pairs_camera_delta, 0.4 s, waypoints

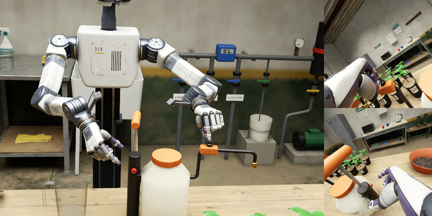R -147 154 1349, 76 59 29, -2 46 -89, 53, tips 15 1 125, 16 93 126, 7 44 74, -10 40 66, -21 40 59. L 158 103 1341, 14 93 -34, -23 37 90, 0, tips 21 -44 81, 17 -48 125, 6 -43 74, -10 -40 67, -22 -38 59. Camera 904, 6 -93 -36

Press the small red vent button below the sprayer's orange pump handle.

R: position x=+18 y=+16 z=+5 rotation rx=+2.2 ry=-0.2 rz=+2.0 grip=+1 thumb thumb_x=+0 thumb_y=-1 thumb_z=+0 index index_x=-1 index_y=+1 index_z=-1 middle middle_x=+0 middle_y=+0 middle_z=+0 ring ring_x=+0 ring_y=+0 ring_z=+0 little little_x=+0 little_y=+0 little_z=+0 | L: position x=-1 y=+13 z=+4 rotation rx=-0.1 ry=+0.0 rz=+0.0 thumb thumb_x=+0 thumb_y=+0 thumb_z=+0 index index_x=+0 index_y=+0 index_z=+0 middle middle_x=+0 middle_y=+0 middle_z=+1 ring ring_x=+0 ring_y=+0 ring_z=+0 little little_x=+0 little_y=+0 little_z=+0
